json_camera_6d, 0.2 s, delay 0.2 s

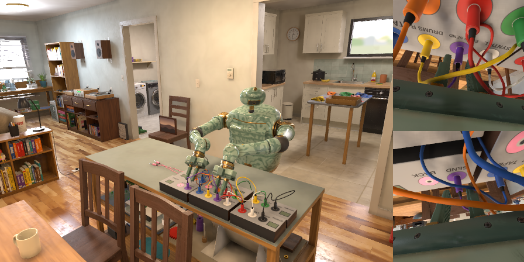R -35 258 1455, -33 86 -39, 85 10 -51, 27. L 108 299 1313, -33 93 -16, 75 16 -64, 27. Base. Camera 758, -3 -96 -28
{"right": {"position": [-0.035, 0.258, 1.455], "rotation": [0.401, 0.501, 0.767, 0.853, 0.100, -0.512], "gripper": 0.027}, "left": {"position": [0.108, 0.299, 1.313], "rotation": [0.576, 0.329, 0.748, 0.748, 0.155, -0.645], "gripper": 0.027}, "base": [0.000, 0.000, 0.000]}

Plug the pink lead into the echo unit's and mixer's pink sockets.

{"right": {"position": [-0.012, 0.178, 1.476], "rotation": [0.402, 0.502, 0.766, 0.853, 0.099, -0.512], "gripper": 0.027}, "left": {"position": [0.137, 0.221, 1.327], "rotation": [0.577, 0.327, 0.748, 0.748, 0.156, -0.645], "gripper": 0.027}, "base": [0.000, 0.000, 0.000]}
